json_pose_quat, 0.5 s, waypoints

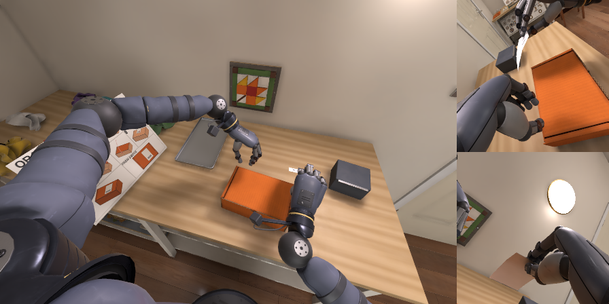R 515 -54 205, 88 -2 -47, 47 -1 88, 0, tips 15 42 124, 21 52 126, 5 53 125, -12 47 121, -27 50 110. L 551 129 146, -13 -7 -99, -15 99 -5, 24, tips 15 -27 124, 21 -66 125, 4 -66 125, -13 -67 122, -27 -70 110. Base. Camera 124 29 659, 63 25 -73, 37 -93 0
{"right": {"position": [0.515, -0.054, 0.205], "rotation": [0.369, 0.611, 0.600, 0.360], "gripper": 0.000, "thumb": [0.015, 0.042, 0.124], "index": [0.021, 0.052, 0.126], "middle": [0.005, 0.053, 0.125], "ring": [-0.012, 0.047, 0.121], "little": [-0.027, 0.050, 0.110]}, "left": {"position": [0.551, 0.129, 0.146], "rotation": [0.069, 0.073, -0.994, 0.033], "gripper": 0.024, "thumb": [0.015, -0.027, 0.124], "index": [0.021, -0.066, 0.125], "middle": [0.004, -0.066, 0.125], "ring": [-0.013, -0.067, 0.122], "little": [-0.027, -0.070, 0.110]}, "base": [0.000, 0.000, 0.000]}

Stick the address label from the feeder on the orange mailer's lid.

{"right": {"position": [0.480, 0.030, 0.188], "rotation": [0.368, 0.611, 0.601, 0.361], "thumb": [0.018, 0.052, 0.120], "index": [0.020, 0.043, 0.123], "middle": [0.005, 0.048, 0.122]}, "left": {"thumb": [0.015, -0.027, 0.125], "middle": [0.004, -0.066, 0.126], "little": [-0.028, -0.069, 0.110]}}
